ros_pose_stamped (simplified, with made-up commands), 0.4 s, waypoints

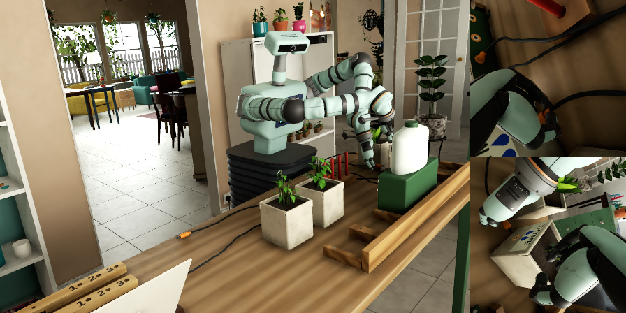R 603 -25 164, 32 5 -95, -38 92 -8, 11, tips 14 23 90, 14 56 92, 6 37 62. L 508 23 38, 11 48 -87, -52 77 36, 0, tips 14 -30 90, 16 -46 92, 6 -37 54. Base. Camera 1164 -1342 564, -70 65 -29, 70 71 -9
right_pose: {position: {x: 0.6027, y: -0.0249, z: 0.1635}, orientation: {x: -0.196, y: 0.967, z: -0.007, w: 0.163}}
right_gripper: {position: 0.0109}
right_thumb: {thumb_x: 0.0141, thumb_y: 0.0229, thumb_z: 0.0902}
right_index: {index_x: 0.0143, index_y: 0.0560, index_z: 0.0918}
right_middle: {middle_x: 0.0055, middle_y: 0.0368, middle_z: 0.0622}
left_pose: {position: {x: 0.5079, y: 0.0226, z: 0.0380}, orientation: {x: -0.252, y: 0.934, z: 0.223, w: 0.120}}
left_gripper: {position: 0.0000}
left_thumb: {thumb_x: 0.0136, thumb_y: -0.0304, thumb_z: 0.0905}
left_index: {index_x: 0.0155, index_y: -0.0457, index_z: 0.0921}
left_middle: {middle_x: 0.0057, middle_y: -0.0374, middle_z: 0.0536}
base: {forward: 0.0000, left: 0.0000, turn_left: 0.000}

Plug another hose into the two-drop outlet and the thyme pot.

right_pose: {position: {x: 0.5868, y: 0.0085, z: 0.1407}, orientation: {x: -0.238, y: 0.944, z: 0.098, w: 0.208}}
right_gripper: {position: 0.0032}
right_thumb: {thumb_x: 0.0151, thumb_y: 0.0269, thumb_z: 0.0902}
right_index: {index_x: 0.0150, index_y: 0.0478, index_z: 0.0919}
right_middle: {middle_x: 0.0047, middle_y: 0.0368, middle_z: 0.0627}
left_pose: {position: {x: 0.5205, y: 0.0288, z: 0.0380}, orientation: {x: -0.255, y: 0.934, z: 0.222, w: 0.112}}
left_thumb: {thumb_x: 0.0153, thumb_y: -0.0356, thumb_z: 0.0883}
left_index: {index_x: 0.0164, index_y: -0.0408, index_z: 0.0894}
left_middle: {middle_x: 0.0057, middle_y: -0.0374, middle_z: 0.0538}
base: {forward: 0.0002, left: 0.0000, turn_left: 0.000}
